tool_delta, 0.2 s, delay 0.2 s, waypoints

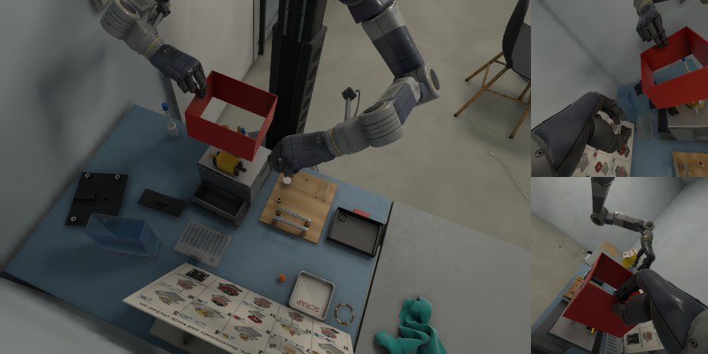R -145 687 624, 31 94 -16, 83 -35 -43, 0, tips 15 40 123, 25 51 126, 6 52 126, -10 43 55, -22 42 51. L 71 687 407, -26 97 -1, 96 26 4, 19, tips 15 -30 124, 23 -64 125, 6 -64 126, -10 -40 66, -21 -39 59. Base. Camera 1068, 3 88 48, 100 -4 0

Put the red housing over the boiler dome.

R500497508499500499500t508542473i492476487m497476483r500500500l501499500 L501500500500500500501t500501500i501500500m501500500r500500500l501500499 B501499500
